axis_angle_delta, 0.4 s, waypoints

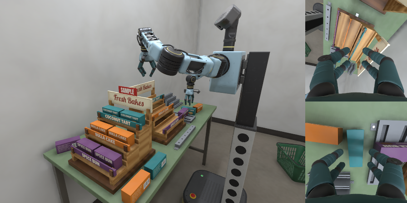R 357 -259 84, 0 0 -100, -4 100 0, 57, tips 19 -37 131, 19 37 131, -19 37 131, -19 -37 131. L 444 279 408, 9 -22 -97, 93 38 0, 28, tips 19 22 131, 19 -22 131, -19 -22 131, -19 22 131. Base. Camera -95 1050 532, 52 -80 -31, -84 -55 0

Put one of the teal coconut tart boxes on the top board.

right position: 0.1 -0.1 -3.3; rotation: -0.35 -0.52 0.78 0.2; thumb: 0.0 0.0 0.0; index: 0.0 0.0 0.0; middle: 0.0 0.1 0.0; ring: 0.0 0.0 0.0
left position: 0.0 0.0 0.0; gripper: 2.7; thumb: 0.0 0.0 0.0; index: 0.0 0.0 0.0; middle: 0.0 0.1 0.0; ring: 0.0 0.0 0.0
base: 0.0 0.0 0.0
